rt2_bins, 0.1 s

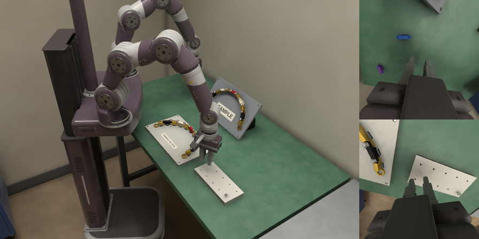R 411 -288 920, -1 1 -100, 86 -51 -1, 22. L 393 286 955, 0 0 -100, -80 -60 0, 26. Base. Camera 267 -1169 1753, 4 81 -59, 100 -4 1

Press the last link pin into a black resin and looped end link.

0 136 108 127 128 128 128 196 128 128 128 128 128 128 184 128 128 128
